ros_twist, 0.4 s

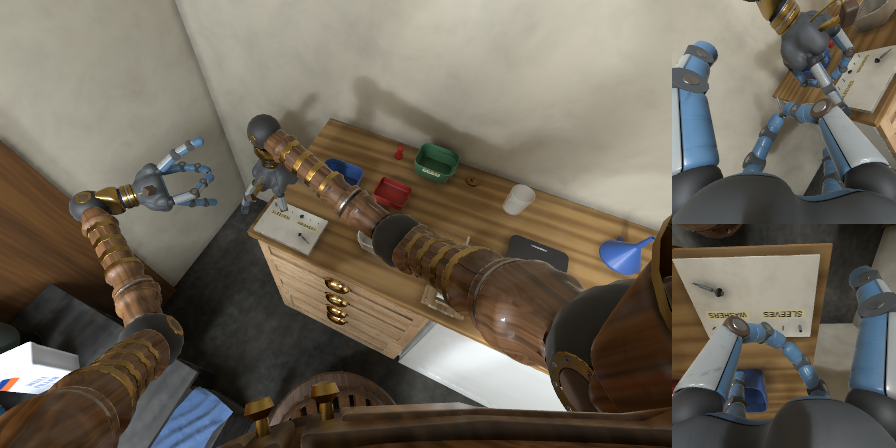R 727 21 64, -1 -1 -100, 100 8 -1, 1, tips 0 -10 162, 115 0 177, 0 11 162, -121 0 176. L 766 208 194, 30 -94 -16, -95 -31 1, 6, tips 0 13 178, 117 0 176, 1 -13 178, -119 0 176. Base. Head -13 58. Camera 107 -12 910, 51 -12 -85, -22 -98 0

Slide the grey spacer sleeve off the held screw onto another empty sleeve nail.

right_twist: {linear: {x: -0.001, y: 0.000, z: -0.057}, angular: {x: 0.01, y: -0.01, z: -0.02}}
right_gripper: {position: 0.000}
right_thumb: {thumb_x: 0.000, thumb_y: 0.000, thumb_z: 0.000}
right_index: {index_x: 0.000, index_y: 0.000, index_z: 0.000}
right_middle: {middle_x: 0.000, middle_y: 0.000, middle_z: 0.000}
right_ring: {ring_x: 0.000, ring_y: 0.000, ring_z: 0.000}
left_twist: {linear: {x: -0.002, y: -0.002, z: 0.001}, angular: {x: 0.00, y: 0.00, z: 0.00}}
left_gripper: {position: 0.000}
left_thumb: {thumb_x: 0.000, thumb_y: 0.000, thumb_z: 0.000}
left_index: {index_x: -0.002, index_y: 0.000, index_z: 0.002}
left_middle: {middle_x: 0.000, middle_y: 0.000, middle_z: 0.000}
left_ring: {ring_x: 0.010, ring_y: 0.000, ring_z: 0.003}
cmd_vel: {linear: {x: 0.000, y: 0.000}, angular: {z: 0.000}}
head: {pan: 0.00, tilt: 0.00}
